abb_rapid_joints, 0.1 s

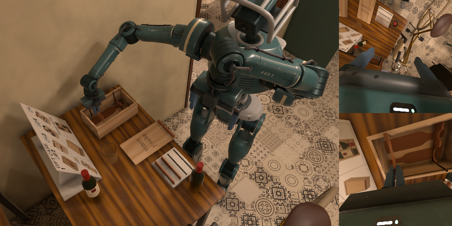R joints 50 75 -74 74 -94 65 100, 401 -552 882, 1 0 -100, -98 20 -1, 5. L joints 135 8 -103 48 128 -115 44, 475 78 1420, 0 0 -100, 0 100 0, 110. Torso joints 500. Base. Camera 936 234 2025, -52 -33 -79, -57 82 4
T_ROB_R: MoveAbsJ [49.9,75.2,-73.8,74.4,-93.7,65.0,100.1], vmax, fine, tool0;
T_ROB_R: g_MoveTo 5.2;
T_ROB_L: MoveAbsJ [135.0,7.9,-102.6,48.2,128.3,-115.0,44.0], vmax, fine, tool0;
T_ROB_L: g_MoveTo 110.0;
Set_torso [499.6];
Set_base [0.0,0.0,0.0];

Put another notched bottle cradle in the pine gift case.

T_ROB_R: MoveAbsJ [49.5,74.6,-73.9,73.6,-93.8,64.5,99.9], vmax, fine, tool0;
T_ROB_R: g_MoveTo 0.2;
Set_base [-0.1,0.2,0.0];
